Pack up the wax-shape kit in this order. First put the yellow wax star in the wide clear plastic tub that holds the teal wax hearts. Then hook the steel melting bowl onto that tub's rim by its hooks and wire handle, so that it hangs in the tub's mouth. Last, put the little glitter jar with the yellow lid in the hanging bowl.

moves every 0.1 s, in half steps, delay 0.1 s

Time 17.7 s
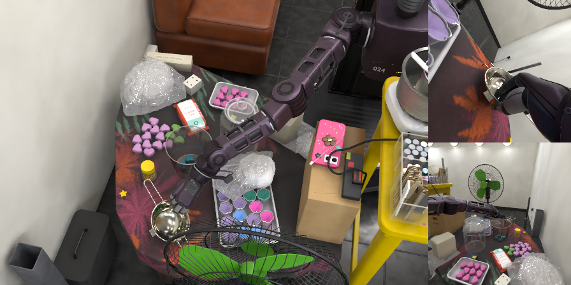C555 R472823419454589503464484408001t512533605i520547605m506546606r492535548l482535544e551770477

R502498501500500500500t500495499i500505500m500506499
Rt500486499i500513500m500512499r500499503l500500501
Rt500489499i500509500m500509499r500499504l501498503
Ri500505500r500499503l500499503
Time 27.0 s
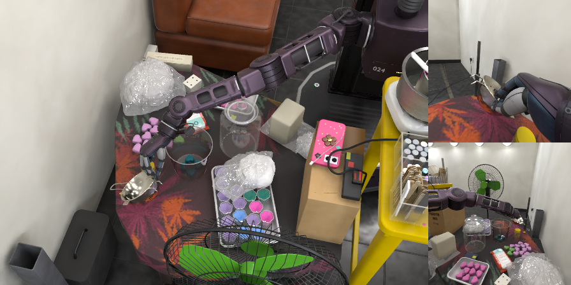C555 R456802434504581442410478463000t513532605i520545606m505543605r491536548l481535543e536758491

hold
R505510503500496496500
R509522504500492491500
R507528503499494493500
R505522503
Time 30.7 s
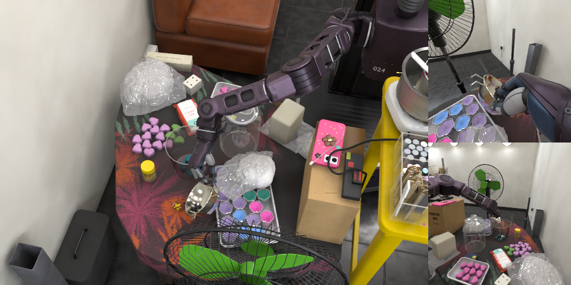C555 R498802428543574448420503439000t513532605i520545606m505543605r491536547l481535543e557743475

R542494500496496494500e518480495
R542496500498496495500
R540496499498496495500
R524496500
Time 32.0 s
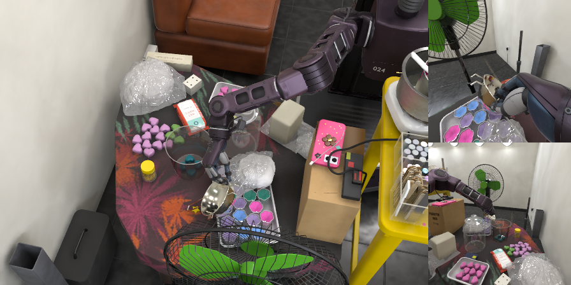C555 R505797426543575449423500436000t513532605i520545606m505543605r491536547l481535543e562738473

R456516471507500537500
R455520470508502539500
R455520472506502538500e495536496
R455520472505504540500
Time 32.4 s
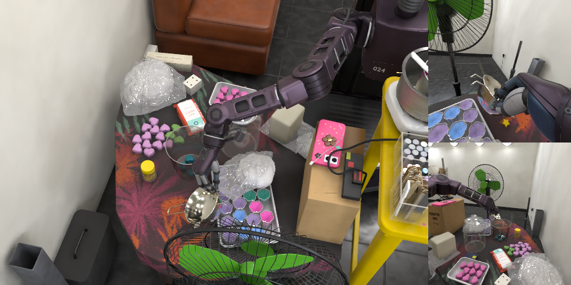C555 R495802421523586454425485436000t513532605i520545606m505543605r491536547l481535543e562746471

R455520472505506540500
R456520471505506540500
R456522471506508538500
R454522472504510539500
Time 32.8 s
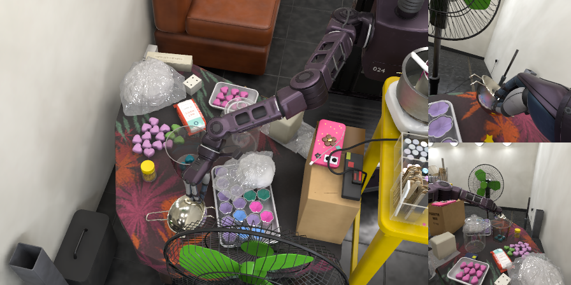C555 R485806415498591458429469437000t513532605i520545605m505544605r491536547l481535543e561755470

R454524472504510539500
R457526473504510537500
R466532478507512532500
R476536484509512528500
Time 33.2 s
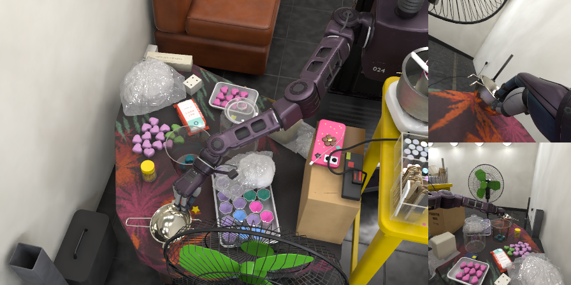C555 R476812410473589463434455440000t513532605i520545605m505544606r491536547l481535543e558766472

R487536494509510519500i498494498m499495497
R496534500508506511500
R501526503505504504500
R504518502
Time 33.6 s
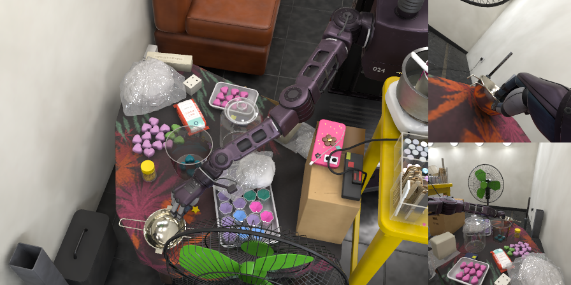C555 R474819409464588470435453440000t513532605i519545606m505544605r491536547l481535543e556772475

R502514501
R502514501
hold
hold
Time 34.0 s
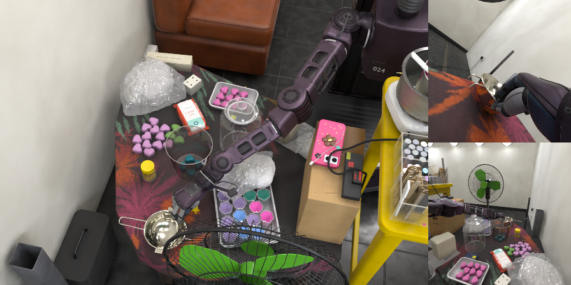C555 R474822409463588470435453440000t512532605i519544605m505544605r491536547l481535543e555775475

hold
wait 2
R500500500502500501500t500505499i500498499m500497499
Rt499500500i500499500m500499500
Rt500498500i500502500m500502500
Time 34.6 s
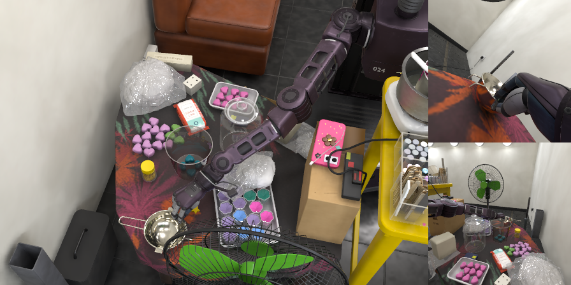C555 R474822409463588471435453440000t512531605i519544605m505544605r491536547l481535543e554775476

R502498501t500496500i500504500m500505500
Rt501490499i500512500m500512499r500500501l500500501
Rt500489500i500513500m500513500r500500503l500499503
Rt500493500m500509500r500499503
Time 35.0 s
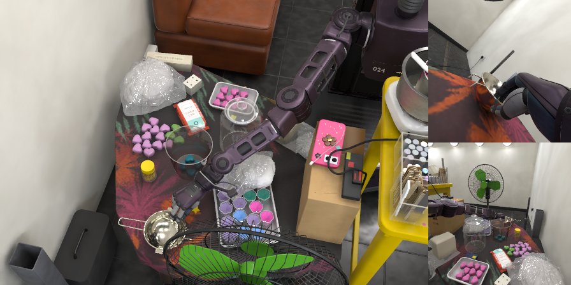C555 R474822409463588471435453440019t513523605i519554606m505554605r491536548l481534544e555775476

Ri500504500r500498505l501499504
Rr500499503
Rr500500503l500500502
R502488501m501500500r500500502l500500501
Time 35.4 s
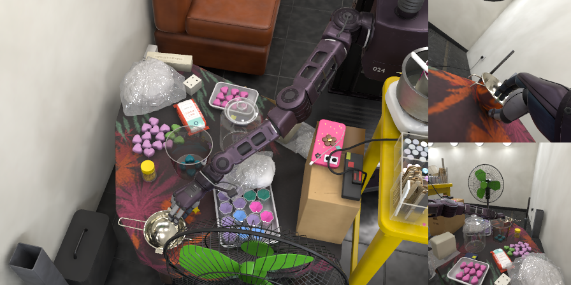C555 R474822409463588471435453440025t512520605i519558606m505558605r491535553l482533548e555775476

R502468501l500500501
R502452501
R501446503r500500501l501500501e513456486
R501456503
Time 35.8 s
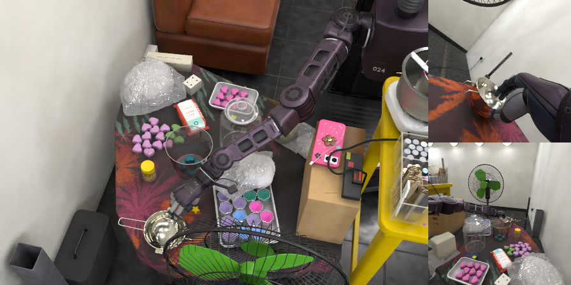C555 R474815409463588470435453440025t512520605i519558606m506558605r491534554l482533549e557769473

hold
R502492501r500499501
hold
hold
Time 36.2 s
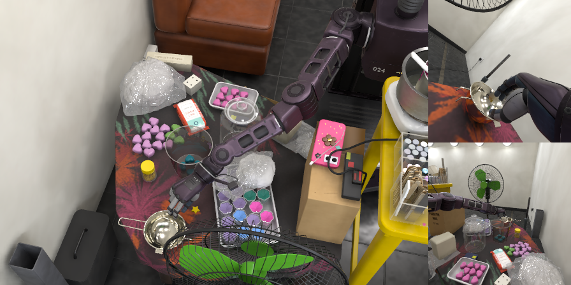C555 R474812409463588471435453440025t512520605i519558606m506558605r492534555l482533549e558766473

R508496511505508489500t500495500i501505500m500506500
R516496518509514480500
R521492521512518475500
R520494523513518473500i500502500
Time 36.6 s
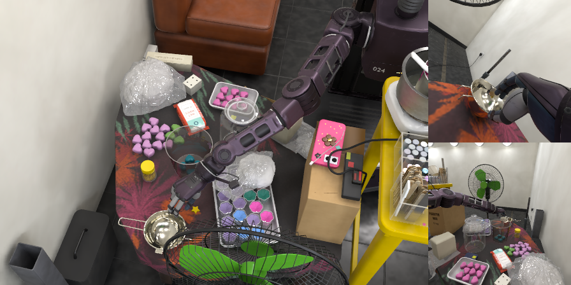C555 R476812412471593477426463443035t512516605i520563606m506563605r492534556l482533549e558759472

R518494524513520473500
R517494526511520472500
R519496525509522471500
R517496526507522470500
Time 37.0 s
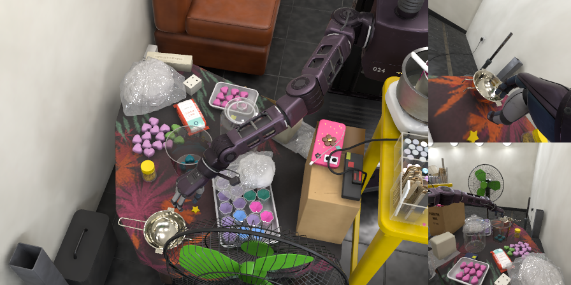C555 R480811417488598487414483452036t512515605i520564606m506564605r492534556l482533549e560758471

R516504523508520473500
R513510519506518478500
R511518514504512486500
R509524509503508493500
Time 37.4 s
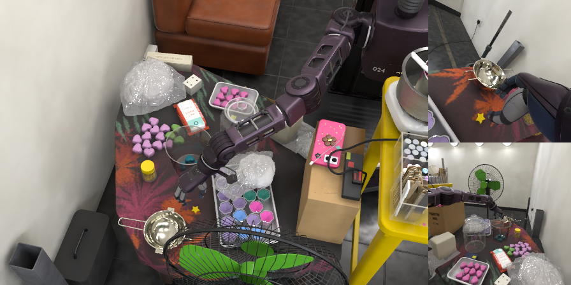C555 R483813420502600492407498463036t512515605i520564606m506564605r492534556l482533549e559759472

R505530504
R504530502502500501500
R502530501503500504500
R503528499
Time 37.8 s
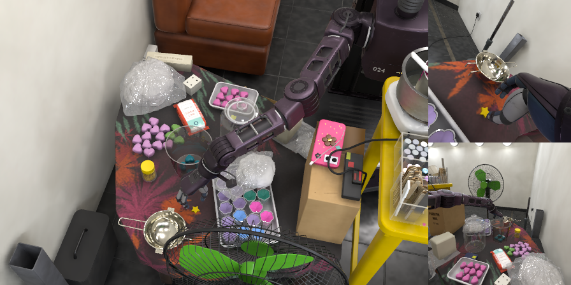C555 R484820421502600494406500465036t512515605i520564606m506564605r492534556l482533549e558763472

R502528501503500504500
R502526501
R502518501501500503500
hold
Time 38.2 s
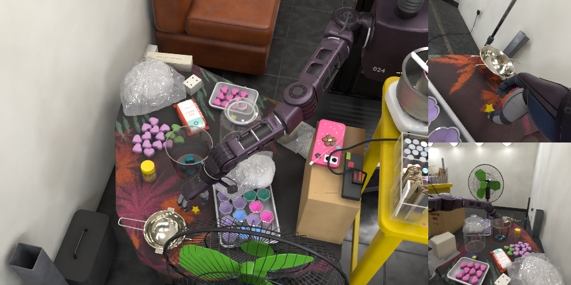C555 R484825421500600495406499465036t512515605i520564606m506564605r492534556l482533549e558768473

hold
hold
R502510501499500497500
R504522502498500495500
R503528504
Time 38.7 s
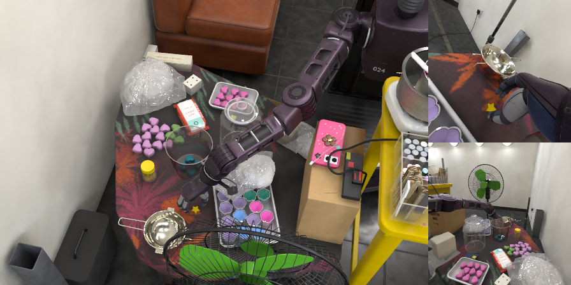C555 R484828421502600495406500465036t512515605i520564606m506564605r492534556l482533549e556769474

R502520501
R502518501
R502514501
R501508503
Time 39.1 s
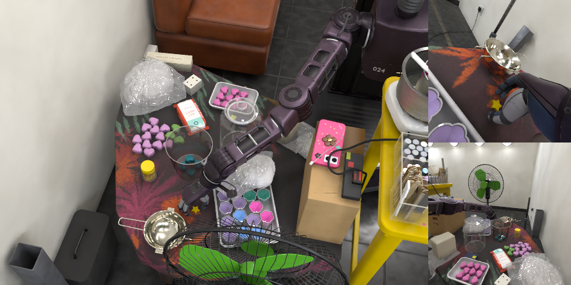C555 R484831421502600494406500465036t512515605i520564606m506564605r492534556l482533549e555772475

hold
hold
R501502503m499500501
R503498504t500506500i500494500m499496501
hold
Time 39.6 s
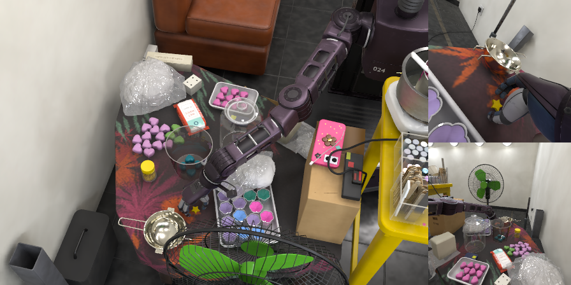C555 R484831421502600494406500465034t512516605i520563606m505563605r492534556l482533549e555772475

Rt500506500i500494500m500495500
Rt500505500i500494500m500495500
Rt500505500i500494500m500495500
Rt500505500i500494500m500495500
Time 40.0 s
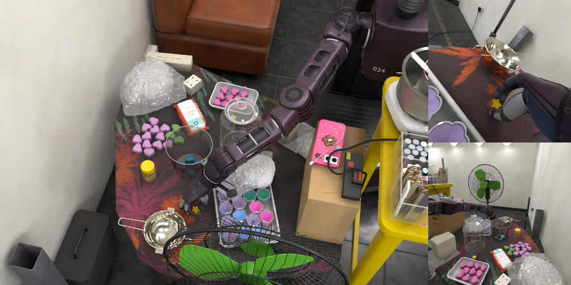C555 R485831421502600494406500465020t513524605i520554606m505558605r492534556l482533549e556772474

Rt500505500i500494500m500495500
Rt500502500i500498500m500499500
Rt500504499i499498499r500500499
Rm500499499r500500498l500500499
hold
Rr500501498
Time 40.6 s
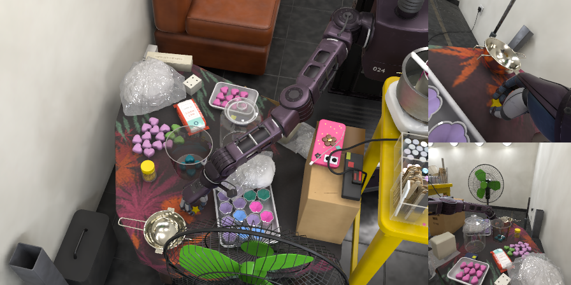C555 R485831421502600494406500465017t512525605i520552606m505556605r492533554l482533549e556772474

hold
hold
R500492500
R500486500
R502482501
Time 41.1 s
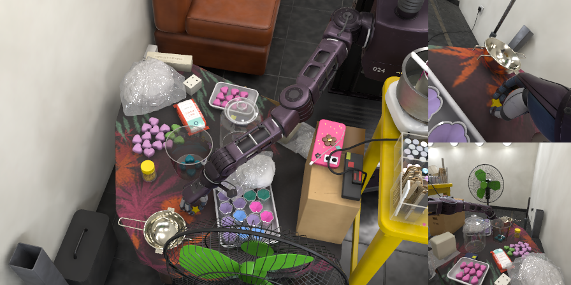C555 R484830421502600494406500465017t512525605i520552606m505556605r492534553l482533548e556771474

R502480501
R502480501
R501478503
R500460504501500498500
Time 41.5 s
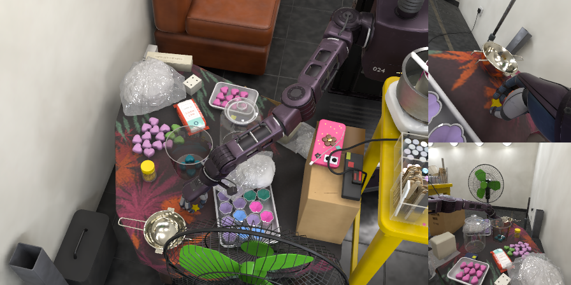C555 R485827421502600494406500465017t512525605i520552606m505556605r492534553l482533548e557769473

R499436506503500499500
R500412509505502498500e508442493
R501400512505502498500e509432495
R501394522506502496500
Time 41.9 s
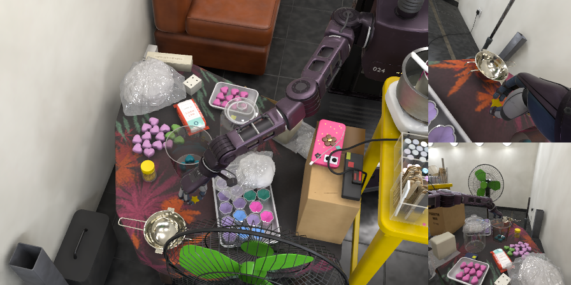C555 R484811423504600497406503466017t512525605i520552606m505556605r492534553l482533548e559758471

R499400535510502493500
R496416556511502490500
R494438579512502488500
R493464596511502485500e501446512
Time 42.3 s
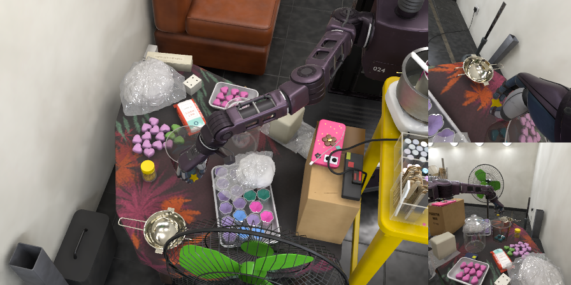C555 R484795433510599503406510467017t512525605i520552606m505556605r492534553l482533548e560746472

R494482603511502485500e498450514
R494492608511502485500
R495494599511500485500
R496496565507500490500
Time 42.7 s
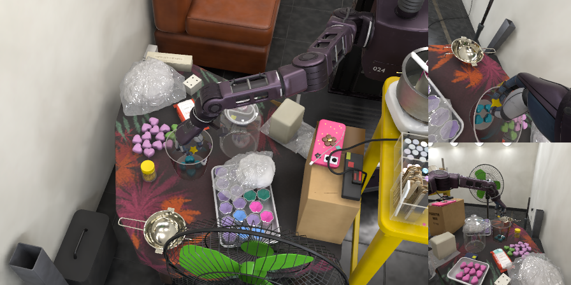C555 R483792454520597510407522469017t512525605i520552606m505556605r492534553l482533548e560737475

R498498528
hold
Rt501504499r500500499l500500499
hold
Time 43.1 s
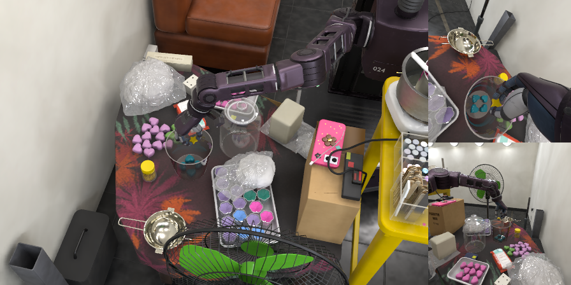C555 R483792457522597511408524470017t512525605i520552606m505556605r492534553l482533548e559736475

R501516503
R499548506
R499574506
R500584504
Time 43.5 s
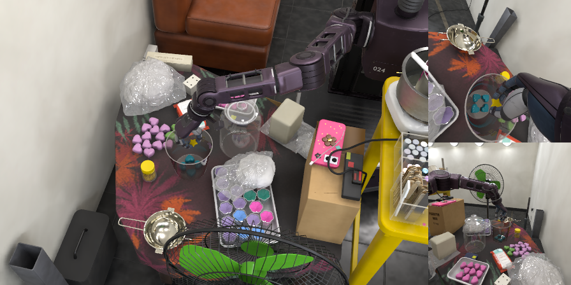C555 R482801458522597511408524470017t513525605i520552606m505556605r492534552l482533548e558741474

R501580503e488538497
R501576503
R502566501
R502554501
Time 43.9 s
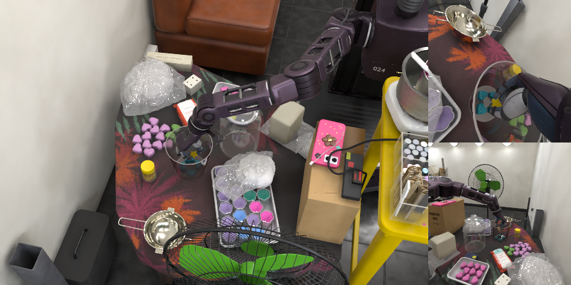C555 R482816458522597511408525470017t513525605i520552606m505556605r492534552l482533548e556748474

R500544500
R500542500
R500532500
R502516501
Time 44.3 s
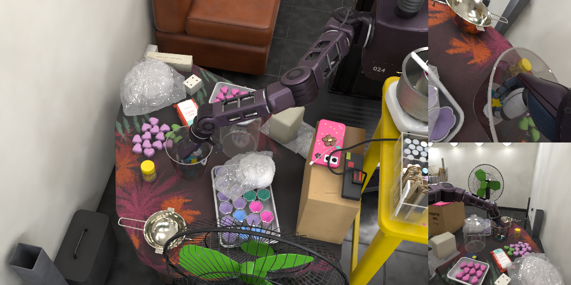C555 R482825458522597511408525470017t513525605i520552606m505556605r492534552l482533548e555754474

hold
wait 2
Rt500502500i500499500m500499500
Rt500499500i500499500m500499500
Rt500498500i500502500m500502500
